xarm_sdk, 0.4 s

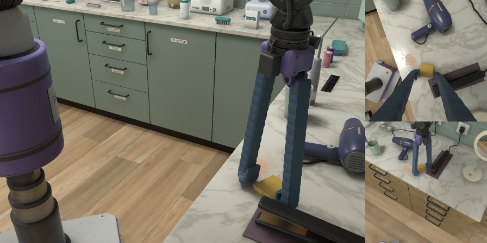R 584 -572 30, -1 0 -100, 32 -95 -1, 80. Camera 253 -1106 525, 23 84 -49, 96 -27 0
arm.set_servo_cartesian([583.9, -572.0, 29.8, -179.6, 0.4, 18.4])
arm.set_gripper_position(360)

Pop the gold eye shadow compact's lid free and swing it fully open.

arm.set_servo_cartesian([584.3, -571.8, 29.7, -179.7, 0.5, 18.4])
arm.set_gripper_position(181)
